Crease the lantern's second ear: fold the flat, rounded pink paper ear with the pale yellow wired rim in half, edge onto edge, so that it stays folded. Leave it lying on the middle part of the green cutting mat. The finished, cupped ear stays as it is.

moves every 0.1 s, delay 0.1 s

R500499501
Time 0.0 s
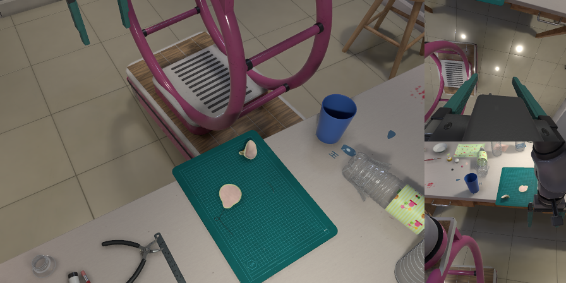C554 R442627413500600500418500442080e472477447

R503500499500501500500
R506501496500502500500
R513503489500504500500
R520506481500507500496
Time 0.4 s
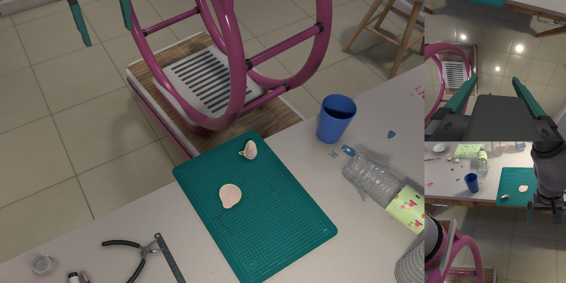C554 R444627412500600500417500444080e472477446

R528510473500510500500
R533512468499512500497
R537514465499513500500
R538515464500513500500
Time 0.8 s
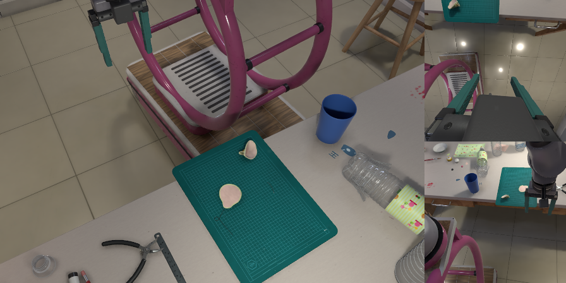C554 R456632399500600500409500458073e478480436

R537515464500513500500
R536515465500513500495
R536516465500513500500
R536518465499513500500
